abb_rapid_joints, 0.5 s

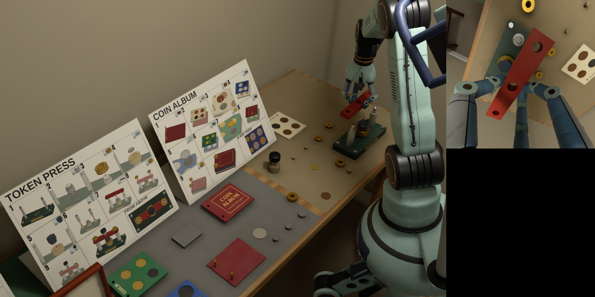R joints 81 15 114 13 49 -53, 57 -421 151, 1 -1 -100, 80 -60 1, 18, tips 0 -36 146, 6 5 144, -3 5 146. Torso joints 230. Base. Camera 343 1015 1132, 8 -76 -65, -99 -10 0
MoveAbsJ [81.4,14.9,114.5,13.2,49.4,-53.3], vmax, fine, tool0;
g_MoveTo 17.7;
Set_thumb [0.0,-36.3,145.7];
Set_index [6.1,5.4,143.9];
Set_middle [-3.5,5.1,145.5];
Set_torso [230.4];
Set_base [0.0,0.0,0.0];

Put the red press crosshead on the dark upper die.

MoveAbsJ [82.2,14.7,115.9,13.1,48.6,-54.0], vmax, fine, tool0;
g_MoveTo 27.8;
Set_thumb [0.0,-3.3,131.5];
Set_index [-24.6,-14.4,113.5];
Set_middle [28.5,-16.8,110.6];
Set_base [0.0,-0.1,0.0];
